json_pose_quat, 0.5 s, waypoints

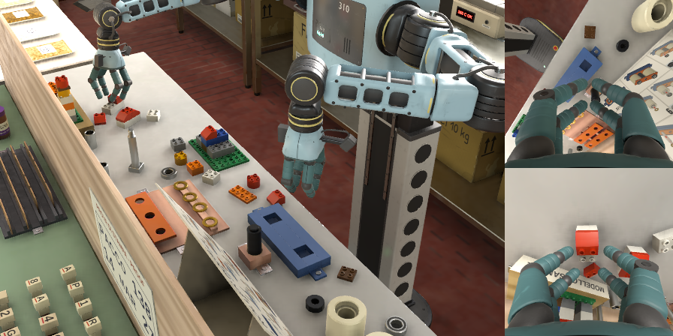R 532 -489 52, 16 13 -98, -55 84 2, 41, tips 18 -29 131, 19 28 131, -19 22 130, -19 -22 130. L 413 319 195, 0 0 -100, 78 63 0, 5, tips 19 11 129, 19 -9 129, -19 -9 129, -19 9 129. Base. Camera 954 1110 899, -39 -72 -57, -87 49 -2
{"right": {"position": [0.532, -0.489, 0.052], "rotation": [0.095, -0.282, 0.954, 0.038], "gripper": 0.041, "thumb": [0.018, -0.029, 0.131], "index": [0.019, 0.028, 0.131], "middle": [-0.019, 0.022, 0.130], "ring": [-0.019, -0.022, 0.130]}, "left": {"position": [0.413, 0.319, 0.195], "rotation": [0.001, -0.431, -0.902, 0.002], "gripper": 0.005, "thumb": [0.019, 0.011, 0.129], "index": [0.019, -0.009, 0.129], "middle": [-0.019, -0.009, 0.129], "ring": [-0.019, 0.009, 0.129]}, "base": [0.000, 0.000, 0.000]}

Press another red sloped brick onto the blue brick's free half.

{"right": {"position": [0.490, -0.428, 0.123], "rotation": [0.056, -0.407, 0.911, 0.030], "gripper": 0.076, "thumb": [0.018, -0.047, 0.131], "index": [0.019, 0.046, 0.131], "middle": [-0.019, 0.046, 0.131], "ring": [-0.019, -0.047, 0.131]}, "left": {"position": [0.413, 0.319, 0.194], "gripper": 0.012, "thumb": [0.019, 0.014, 0.131], "index": [0.019, -0.014, 0.132], "middle": [-0.019, -0.014, 0.132], "ring": [-0.019, 0.014, 0.132]}}
